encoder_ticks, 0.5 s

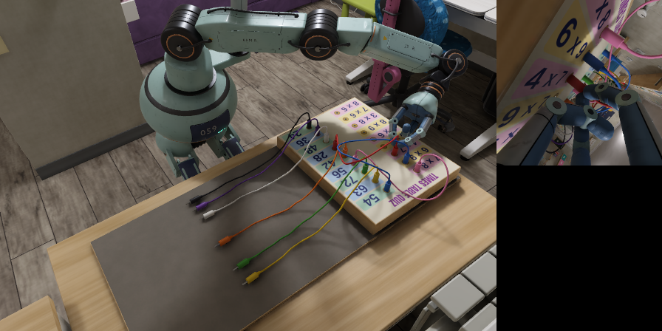R joints -46 74 28 -62 107 122, 523 297 74, 25 -86 -44, 15 -42 90, 19, tips 0 28 101, 6 11 145, -7 9 145. Torso joints 120. Base. Camera 948 -386 780, -61 34 -72, 54 84 -7
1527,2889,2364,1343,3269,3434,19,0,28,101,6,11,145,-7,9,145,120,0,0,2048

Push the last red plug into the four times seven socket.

1527,2877,2373,1347,3268,3433,0,0,28,102,-4,3,138,4,1,138,120,0,0,2048
